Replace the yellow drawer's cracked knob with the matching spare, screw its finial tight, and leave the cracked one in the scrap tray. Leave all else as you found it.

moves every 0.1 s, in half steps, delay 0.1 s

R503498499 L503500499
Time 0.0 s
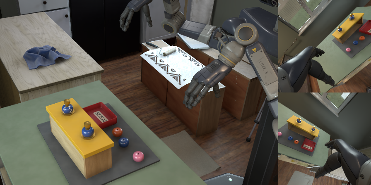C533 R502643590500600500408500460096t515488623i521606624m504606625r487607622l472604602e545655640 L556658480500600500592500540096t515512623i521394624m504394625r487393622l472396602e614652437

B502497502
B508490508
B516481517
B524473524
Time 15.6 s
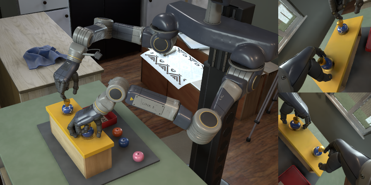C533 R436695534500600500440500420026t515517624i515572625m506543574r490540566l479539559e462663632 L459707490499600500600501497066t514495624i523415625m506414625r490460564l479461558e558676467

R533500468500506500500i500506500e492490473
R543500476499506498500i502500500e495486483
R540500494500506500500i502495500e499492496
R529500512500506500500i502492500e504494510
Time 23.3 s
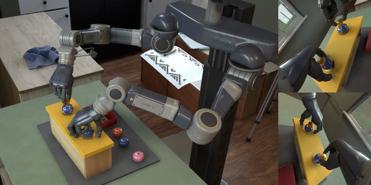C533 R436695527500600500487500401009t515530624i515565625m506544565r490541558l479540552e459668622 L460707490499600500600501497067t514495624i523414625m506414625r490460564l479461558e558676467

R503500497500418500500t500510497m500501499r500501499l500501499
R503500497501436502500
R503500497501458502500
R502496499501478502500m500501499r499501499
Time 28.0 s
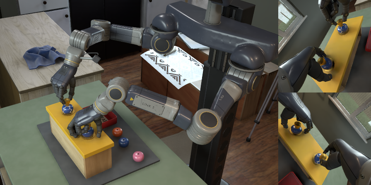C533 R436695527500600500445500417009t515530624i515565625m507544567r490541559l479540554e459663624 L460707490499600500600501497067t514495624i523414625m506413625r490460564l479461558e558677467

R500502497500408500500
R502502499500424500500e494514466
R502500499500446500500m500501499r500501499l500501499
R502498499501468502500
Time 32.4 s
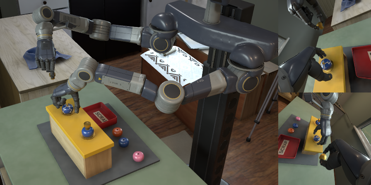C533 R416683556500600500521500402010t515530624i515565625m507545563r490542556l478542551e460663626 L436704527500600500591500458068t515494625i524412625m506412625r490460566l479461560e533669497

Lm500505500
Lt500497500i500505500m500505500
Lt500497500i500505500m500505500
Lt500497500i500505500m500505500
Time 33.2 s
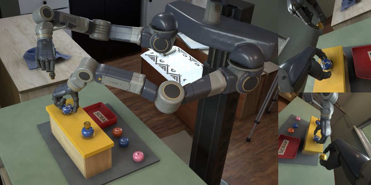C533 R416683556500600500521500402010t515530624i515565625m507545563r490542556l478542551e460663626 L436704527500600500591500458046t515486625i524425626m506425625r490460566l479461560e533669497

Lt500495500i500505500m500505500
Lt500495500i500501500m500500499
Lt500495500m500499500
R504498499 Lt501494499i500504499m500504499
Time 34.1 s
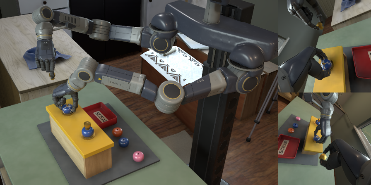C533 R416683556500600500521500402010t515530624i515565625m507545563r490542556l478542551e460663626 L436704527500600500591500458037t515480624i524429625m506428625r490460563l479461557e533669497

L504480499t502483497r500500497l500500498e500484503
L506476500r500500497l500500498e500484503
L504478499e498488507
Re500494500 L504484499r500499497l500499498e498492507
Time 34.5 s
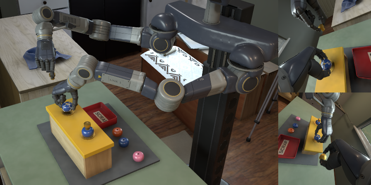C533 R416683556500600500521500402010t515530624i515565625m507545563r490542556l478542551e460663626 L436701527500600500591500458037t515480624i524429626m507428625r490460560l479460554e533667497

L506490500500502500500e500494506
L506492500e501494504
Lr499499499l500499499
hold
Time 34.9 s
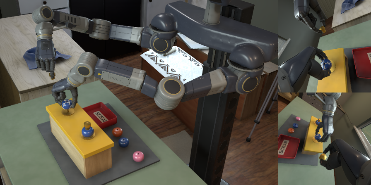C533 R416683556500600500521500402010t515530624i515565625m507545563r490542556l478542551e460662626 L436699527500600500590500457037t515480624i524429626m507428625r490459557l479459552e532665498

hold
Lt501486497i498509498m499508498r500499499
Lt501488498i499507498m500507498l500500499
Lr500499499
hold
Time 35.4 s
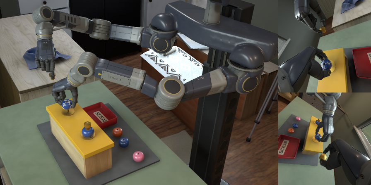C533 R416683556500600500521500402010t515530624i515565625m507545563r490542556l478542551e460662626 L436699527500600500590500457037t515481624i524429625m506428625r490458556l478458551e532665498

Li499507499
L506496500
hold
hold
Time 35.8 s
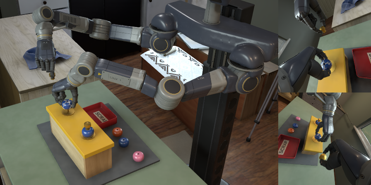C533 R416683556500600500521500402010t515530624i515565625m507545563r490542556l478542551e460662626 L436699526500600500590500457037t515481624i524429625m507428625r490457556l478458551e532665498

hold
L506486500
L506474500
L511462506501498502500
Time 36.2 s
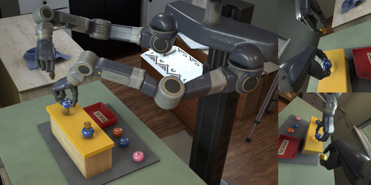C533 R416683556500600500521500402010t515530624i515565625m507545563r490542556l478542551e460662626 L436697526500600500590500457037t515481624i524429626m507428625r490457556l478458551e532665498

L519458518
L538474541500496500500
L555496563500494500500m499507498
L563518572500494500500t501485497i499508498m499508498e513520473
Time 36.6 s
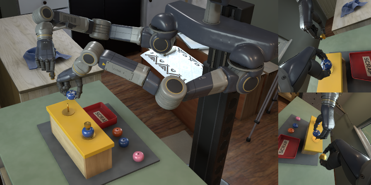C533 R416683556500600500521500402010t515530624i515565625m507545563r490542556l478542551e460662626 L441691533500600500591500459037t515481624i524429626m507429625r490457556l478458551e533663495

L562532571500494500500t501483497i498509498m499509498e513522478
L558546566500494500500i498510498e509528486
L553556560502494499500t501482496
L545568551502492499500i499509498
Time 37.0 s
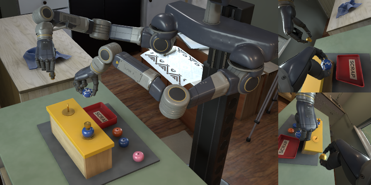C533 R416683556500600500521500402010t515530624i515565625m507545563r490542556l478542551e460662626 L454699549499600500593501464037t515481625i523430625m506429626r490457556l478458551e536668490

L538576544500494500500
L529580530500494500500e505540503
L519578518e505536503
L509558508502496499500
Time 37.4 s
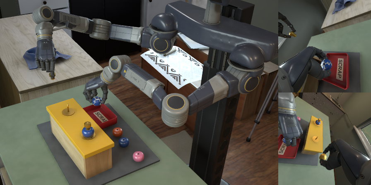C533 R416683556500600500521500402010t515530624i515565625m507545563r490542556l478542551e460662626 L461714556499600500595500468037t515481624i524430625m506429626r490457556l478458551e538677490

L505534503
L503514500
hold
hold
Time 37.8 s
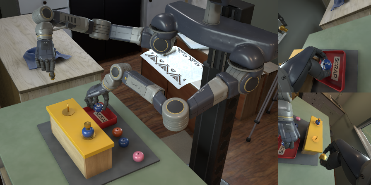C533 R416683556500600500521500402010t515530624i515565625m507545563r490542556l478542551e460662626 L462724558500600501595500470037t515481624i524430625m506429626r490457556l478458551e538682490

L503498500498500501500
hold
L503504500
L502514499
L502526499
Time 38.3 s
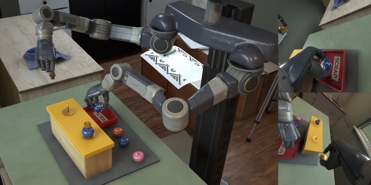C533 R416683556500600500521500402010t515530624i515565625m507545563r490542556l478542551e460662626 L462724558500600500595500470037t515481624i524430625m506429626r490457556l478458551e538682490

L503540500
L504540499
L503530500
L502520499e501504502
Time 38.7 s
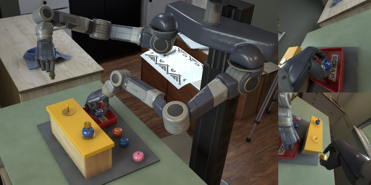C533 R416683556500600500521500402010t515530624i515565625m507545563r490542556l478542551e460662626 L462732558500600500595500470037t515481624i524430625m506429626r490457556l478458551e540687491

L503514500
L503508500
hold
hold
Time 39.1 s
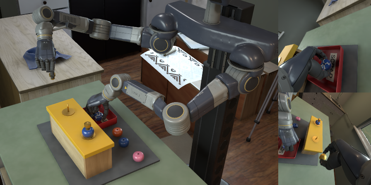C533 R416683556500600500521500402010t515530624i515565625m507545563r490542556l478542551e460662626 L461736557500600500595500470037t515481624i524430625m506429626r490457556l478458551e540688491

hold
L504500499500498500500t500491499i500505499m500504499
Lt500501500i500501500m500501500
L503498500t500501500i500498500m500498500
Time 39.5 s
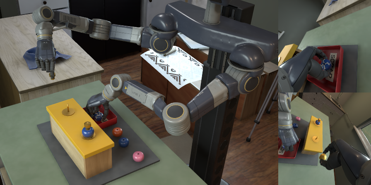C533 R416683556500600500521500402010t515530624i515565625m507545563r490542556l478542551e460662626 L461736558500600500596500471038t515481625i524429626m506429626r490457556l478458551e540688491

L502496499500502500500t500502500i500497500m500497500
L502488499t500503500i500496500m500496500
Rt501510498i501490497r500501499 L503478500t500507500i500491500m500491500r500501502l500501501
L504462502t500508500i500489500m500489500r500502506l501502505
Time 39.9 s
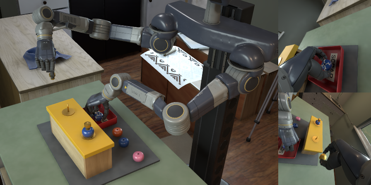C533 R416683556500600500521500402010t515530624i515565625m507545563r490542556l478542551e460662626 L461735557500600500595500470045t515485625i524426626m506425626r490457556l478458551e540687491

L507448496t500505500r500502506l501501504
L523448472500494500500r500503504l501502504e509476471
L543458446500486500500r500500504l500501504
L556468430500484500500
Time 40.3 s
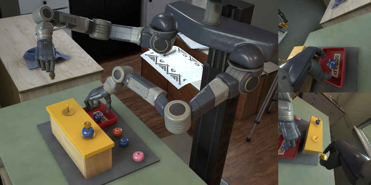C533 R416683556500600500521500402010t515530625i515565625m507545563r490543556l478542551e460662626 L465725553500600500596500473061t515491625i524416626m506415626r490460562l479461556e540683488

L560478423500484500500r500499503l500499503
L562488422500484500500m501500500r500500502l501500502e558502439
L562494422500484500500
L563500421499484498500
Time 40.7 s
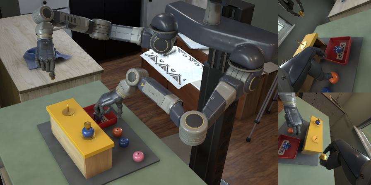C533 R416683555500600500521500402010t515530625i515565625m507545563r490543556l478542551e460662626 L477720536499600500599501486061t515491625i524416626m506415626r490460565l479461559e552683474

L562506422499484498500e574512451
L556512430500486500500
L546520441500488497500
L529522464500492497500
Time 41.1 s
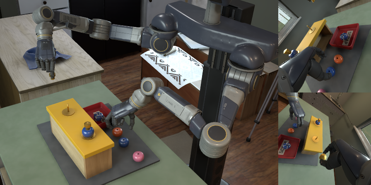C533 R417683555500600500521500402010t515530625i515565625m507545563r490543556l478542551e460662626 L490723520499600500600501497061t515491625i524416626m507415626r490460566l479461560e568687463

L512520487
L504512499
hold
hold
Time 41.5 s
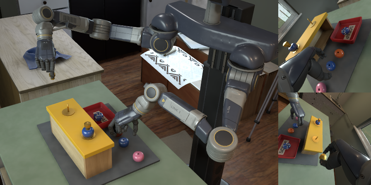C533 R416683556500600500521500402010t515530625i515565625m507545563r490543556l478542551e460662626 L492726517500600500600500500061t515491625i524416626m507415626r490460566l479461560e574690461

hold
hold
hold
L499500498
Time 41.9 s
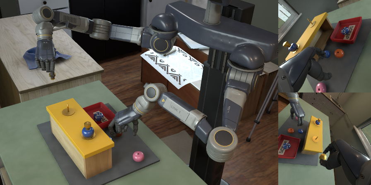C533 R416683556500600500521500402010t515530625i515565625m507545563r490543556l478542551e460662626 L492726517500600500600500500061t515491625i524416626m507415626r490460566l479461560e574690461

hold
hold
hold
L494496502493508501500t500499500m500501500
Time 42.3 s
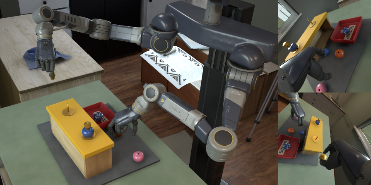C533 R416683556500600500521500402010t515530625i515565625m507545563r490543556l478542551e460662626 L492726516500600500600500500061t515491625i524416626m507415626r490460566l479461560e574690462

L484494503486518502500t501493500i500503500m499504499r500500499l500499499
L477494504484524503500t500499500i500501500m500501500r500500501l500499500
L474496504481528503500t501492499i500504499m500505499r500500499l500500499e474472504
L473496505481528503500t500501500i500501500m500501500r500500501l500500501
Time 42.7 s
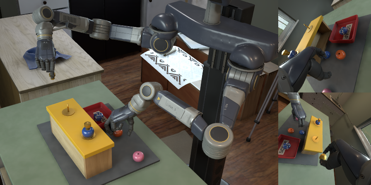C533 R416683556500600500521500402010t515530625i515565625m507545563r490543556l478542551e460662626 L487725517498599490599500485056t515488625i524417626m506417625r490460566l479461559e570687462

L471496504481528506500t500501500
L471496504481530506500
L474498504483530507500
L474500504482528510500
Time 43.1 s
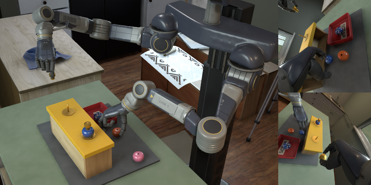C533 R416683556500600500521500402010t515530625i515565625m507545563r490543556l478542551e460662626 L480725517491597476593500463054t515488624i524418626m506419625r490460566l479461560e565682463

L473502502482528510500
L474504501482528510500e490490504
L477510501484528512500e496494501
L486518502488524511500e500500500
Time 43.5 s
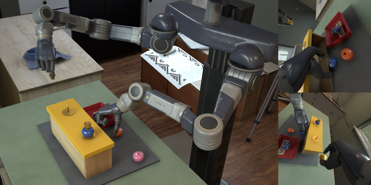C533 R416683556500600500521500402010t515530625i515565625m507545563r490543556l478542551e460662626 L473726517477592467583500444055t515488624i524418626m506419625r490460566l479461560e562679464

L494526502491518508500e504510499
L500534500494510505500
L502538499
L502532499
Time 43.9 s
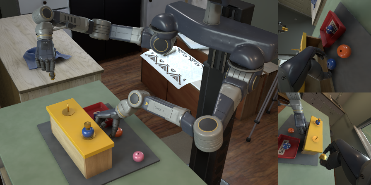C533 R416683556500600500521500402010t515530625i515565625m507545563r490543556l478542551e460662626 L471732518469588464575500434055t515488624i524418626m506419625r490460566l479461560e563681465

L503524500
L504510502
L504502502
hold
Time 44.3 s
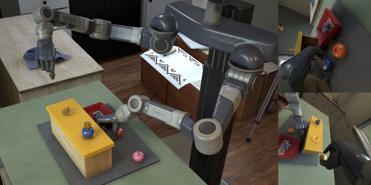C533 R416683556500600500521500402010t515530625i515565625m507545563r490543556l478542551e460662626 L471737518469588464575500434055t515488624i524418626m506419625r490460566l479461560e563685465

hold
L499498498t500496500i500504500m500504500
L496498498t500495500i500505500m500505500
Li500505500m500505500
L500498500t500496500i500506500m500505500
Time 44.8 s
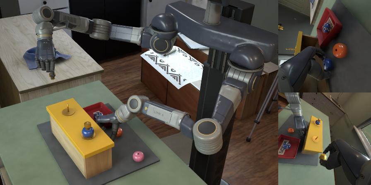C533 R416683556500600500521500402010t515530625i515565625m507545563r490543556l478542551e460662626 L470737517469588464576500435049t515485625i524421626m506422625r490460566l479461560e563685466

L502498499t500496500i500506500m500505500
Lt500496500i500506500m500505500
Lt500499500i500501500m500505500
Lt500501500m500505500
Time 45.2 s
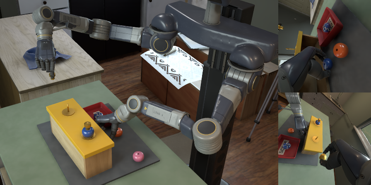C533 R416683556500600500521500402010t515530625i515565625m507545563r490543556l478542551e460662626 L470737517469588464576500435040t515482625i524427626m506428625r490460566l479461560e563685466

Lm500505500
Lt500495499i499503499m500501499
Lt501488498i499506499m500502499r500500498l500500498
Lt501487498r500500497l501500497
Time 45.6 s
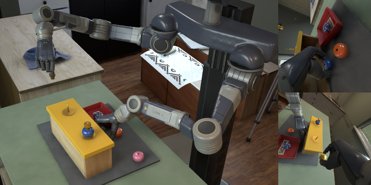C533 R416683556500600500521500402010t515530625i515565625m507545563r490543556l478542551e460662626 L470737517469588464576500435039t515483625i524428625m506432625r490460566l479461560e563685466

Lt501488498i500506499m500504499
L503496500t501487498i499508499m500506498r500500497l501499497
L503486500t501486498r500500497
L503470500i499509498m500507498l500500498
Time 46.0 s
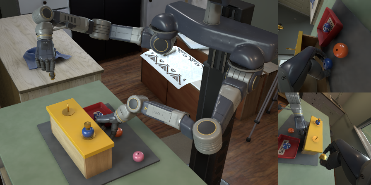C533 R416683556500600500521500402010t515530625i515565625m507545563r490543556l478542551e460662626 L470737517469588464576500435036t515480624i524428626m506431625r490460563l479460557e563685466

L503448500r500500497l500500498
L503426500t501484497i499510498l500500498e493454492
L504410502502500499500t501482496m500507498r500499497l500499498e493446492
L503402500t501480495i499511497m499508497r500499497l500499498e490442495
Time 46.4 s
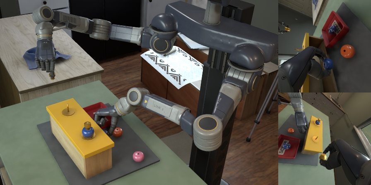C533 R416683555500600500521500402010t515530625i515565625m507545563r490543556l478542551e460662626 L470726517469588464576500434036t515481625i524429625m506432625r490460560l479460554e562678464

L497404503t502479495l500499498e487446501
L484408506500498500500r500499498e478454511
Re502496499 L460422512500494500500l500499499e460456527
Re500502497 L436436519500494500500e445462543
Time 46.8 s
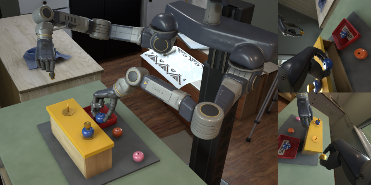C533 R416682555500600500521500402010t515530625i515565625m507545563r490543556l478542551e460662626 L468705518469588465576500435035t515480624i524429625m506432625r490459557l478459552e559667465

L422444523498494501500r499498499e438466557
L416452523498492501500e441472563
L416462523501492502500e442480570
L419470523500494503500
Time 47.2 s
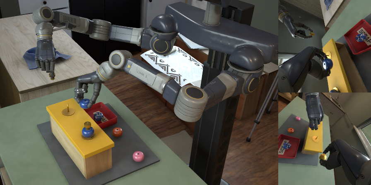C533 R416683556500600500521500402010t515530625i515565625m507545563r490543556l478542551e460662626 L451693522472588463579499439035t515480624i524429625m506432625r490457556l478458551e546659477

L438492517498494501500
L461508510
L483516502
L499512498
